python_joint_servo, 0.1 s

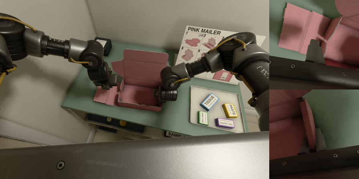R joints 73 20 -123 106 -59 -50 7, 466 -186 26, 42 -8 -90, -21 -98 -1, 9. L joints 85 16 -115 105 -61 -26 -9, 497 106 112, 25 -6 -97, -10 -99 4, 0. Torso joints 829. Base. Camera 116 -3 728, 49 -3 -87, -6 -100 0
right.servo_j([1.281, 0.346, -2.144, 1.848, -1.029, -0.877, 0.119])
right.gripper.move(0.009)
left.servo_j([1.482, 0.274, -2.002, 1.831, -1.073, -0.451, -0.154])
left.gripper.move(0.000)
torso.move(0.829)
base.move(0.000, 0.000, 0.000)

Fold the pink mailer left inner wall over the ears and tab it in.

right.servo_j([1.264, 0.399, -2.155, 1.867, -1.037, -0.929, 0.167])
right.gripper.move(0.007)
left.servo_j([1.471, 0.314, -1.973, 1.604, -1.022, -0.196, -0.362])
